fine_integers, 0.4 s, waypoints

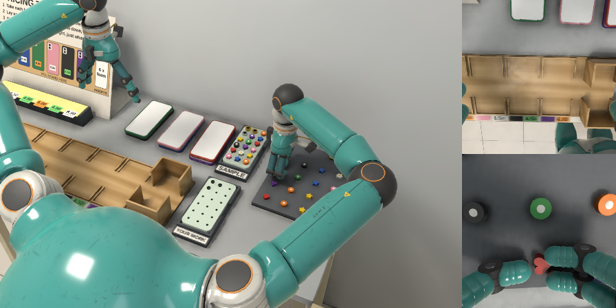R 571 -133 16, -1 0 -100, -100 -1 1, 11, tips 0 -15 128, 12 13 130, -12 13 130. L 427 266 245, 0 0 -100, 0 -100 0, 126, tips 0 75 145, 12 -74 147, -12 -74 147. Base. Camera -287 -416 928, 65 33 -69, 45 -89 0
57098,-13279,1569,22245,-22069,-18,1074,0,-1523,12846,1151,1260,12972,-1151,1261,12971,42692,26606,24524,31407,25,-1,12610,0,7514,14544,1151,-7406,14654,-1151,-7406,14654,0,0,0

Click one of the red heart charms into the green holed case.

57117,-13223,903,22128,-22265,-17,1247,0,-1400,12972,1152,1271,13021,-1151,1271,13021,42683,26609,24532,31404,23,-4,12610,0,7514,14544,1152,-7406,14654,-1151,-7406,14654,-20,-1,-1
